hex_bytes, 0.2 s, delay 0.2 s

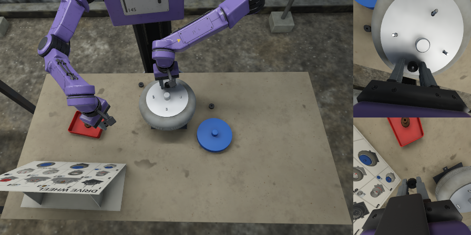R -301 759 330, 0 100 0, 42 0 91, 24. L -64 792 522, 0 100 0, -99 0 -13, 39. Base. Camera 957, -3 91 42, 100 3 0

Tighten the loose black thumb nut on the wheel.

800800800800800800DAD7F77FB8038018052AE948800800800
